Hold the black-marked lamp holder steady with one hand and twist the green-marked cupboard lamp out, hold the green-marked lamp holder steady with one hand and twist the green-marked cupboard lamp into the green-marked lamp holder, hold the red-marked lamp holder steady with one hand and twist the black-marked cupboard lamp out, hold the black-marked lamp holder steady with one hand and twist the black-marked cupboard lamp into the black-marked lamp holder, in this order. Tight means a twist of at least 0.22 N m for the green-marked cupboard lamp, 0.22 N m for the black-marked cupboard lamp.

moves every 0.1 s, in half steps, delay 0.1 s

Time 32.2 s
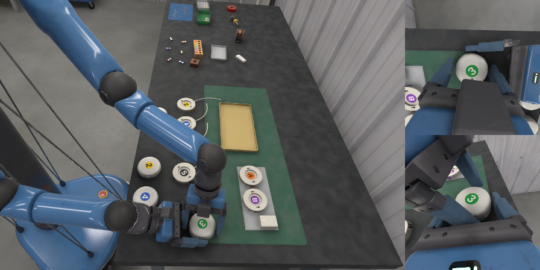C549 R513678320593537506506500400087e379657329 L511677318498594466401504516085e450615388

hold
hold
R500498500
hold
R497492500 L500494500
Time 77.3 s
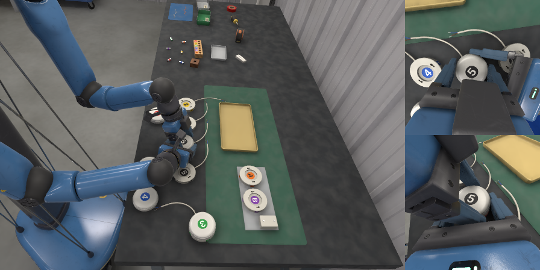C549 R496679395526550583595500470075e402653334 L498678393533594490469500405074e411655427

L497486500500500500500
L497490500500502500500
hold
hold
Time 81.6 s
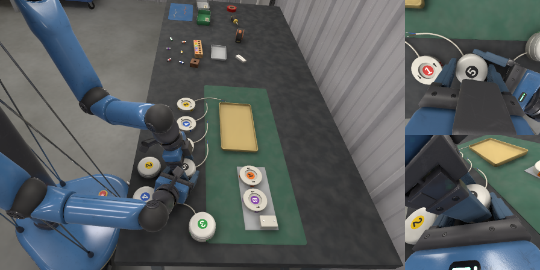C549 R498679367532541586594500465075e400654326 L499675365534594495484500401074e420649413

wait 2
L500506500
L500512500
L500510500500504500500
L499506499500506500500
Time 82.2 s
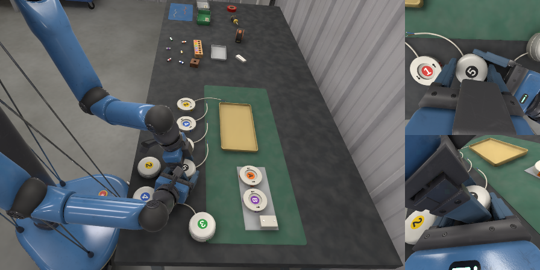C549 R498679367532541585594500465075e400654326 L500677365534594495484500401074e419649413

L500506500500508500500
R500498500501500499500 L500506500499510501500
L499506501500508500500
R499498499500500500500 L499506501500510500500
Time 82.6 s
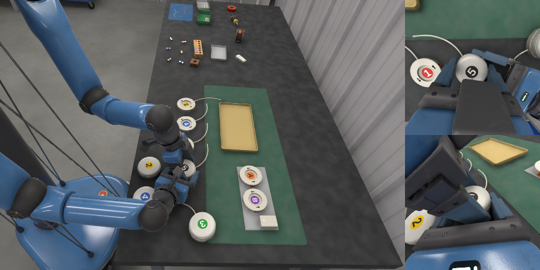C549 R498679367532541585594500465075e399654326 L499677365533594493479500402074e420649414

L499502499500514500500
R500500500500500500490 L499498499500518500500
L499498499500522500500
L499498499500522500500
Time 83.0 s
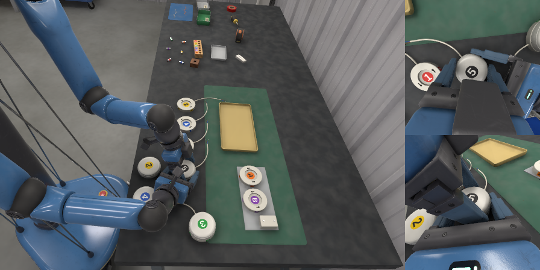C549 R498679367533541585593500464075e399654326 L499677365533594489469500405074e419650415

L499498499500522500500
L499498499500522500500
L499498499500520500500
L497498500500516500500
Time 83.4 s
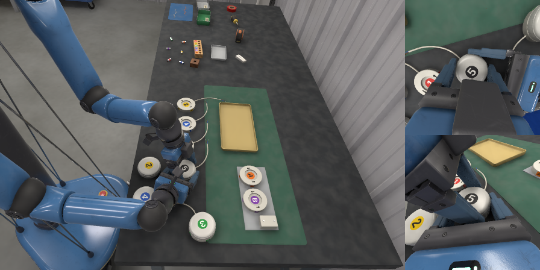C549 R498679367534541585593500463075e399654326 L499677364531594485455500410074e419650416

L497498500500510500500
L497498500500512500500
L497494500
L497492500
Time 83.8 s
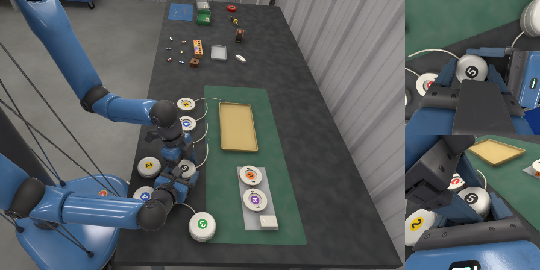C549 R498679367535541584592500462075e398654327 L499677364530594482450500413074e419650416

R497500500
hold
hold
L499498499
R497502500500492500512 L499500499500508500511
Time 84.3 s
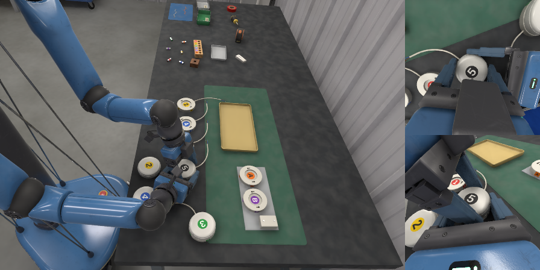C549 R498679367535540584592500462075e398654327 L499677364530594482450500414074e419650416

L499500499
hold
hold
hold
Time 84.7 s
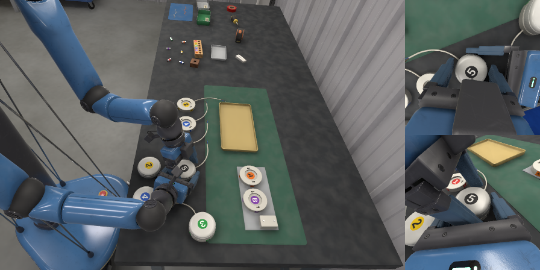C549 R498679367534540585593500463087e398654327 L499677364530594482448500415085e419650416

hold
R499498499 L499498501
R498486496 L499484501
R497468492 L500466500
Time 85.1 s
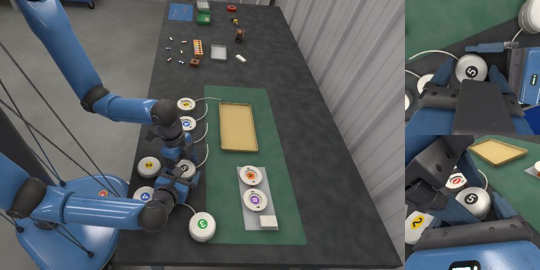C549 R498679367532540586594500465087e399654326 L499677364529594481447500415085e419650416

R494446486 L500442500
R492426482 L500424500
R490416478 L500414500
R490416478 L500416500
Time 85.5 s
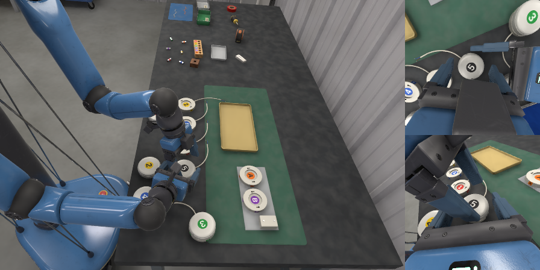C549 R497668364532540586594500465087e399654326 L499665364529594481447500415085e423648414

R494434483500500500500 L500434500
R497458489 L500458500
R498480496 L500480500
hold
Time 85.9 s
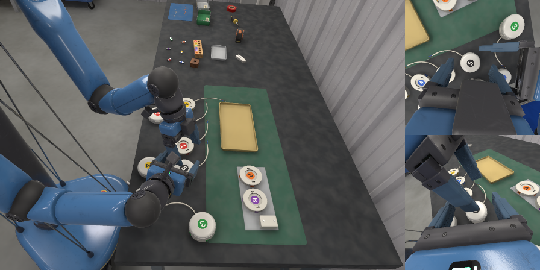C549 R495653360533541585593500464087e401653324 L499651364529594481447500415085e429644410

hold
hold
hold
hold
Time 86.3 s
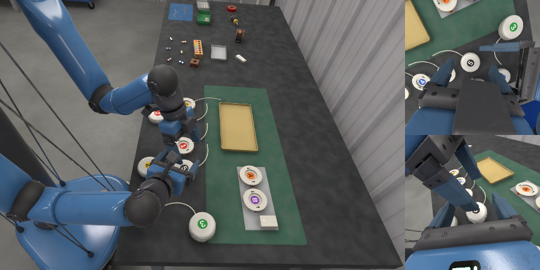C549 R495653360532541585593500465087e401653324 L499650364529594481447500415085e429644410

hold
hold
hold
hold
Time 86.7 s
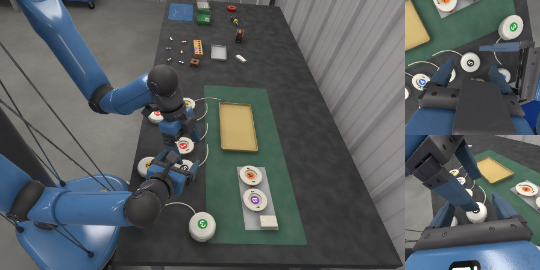C549 R495653360532541585594500465087e401653324 L499650364529594481447500415085e429644410

done
